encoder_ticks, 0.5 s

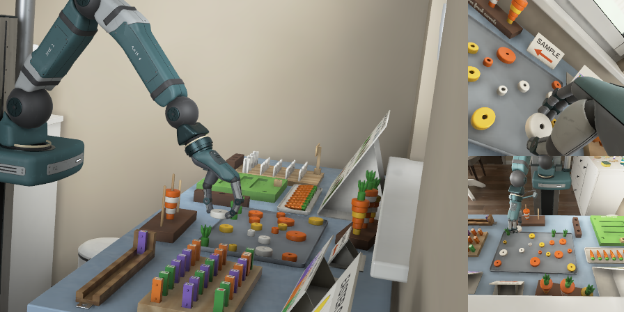R joints 15 27 110 6 0, 616 -133 73, 0 0 -100, 97 -26 1, 36, tips 15 22 124, 23 72 125, 6 73 125. Torso joints 487. Base. Camera 1016 -1806 515, -22 96 -18, 97 24 10
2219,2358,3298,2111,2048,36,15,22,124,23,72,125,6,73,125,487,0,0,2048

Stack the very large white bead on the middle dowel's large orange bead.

2222,2125,3451,2196,2045,21,15,34,122,23,66,124,6,67,123,487,0,0,2048
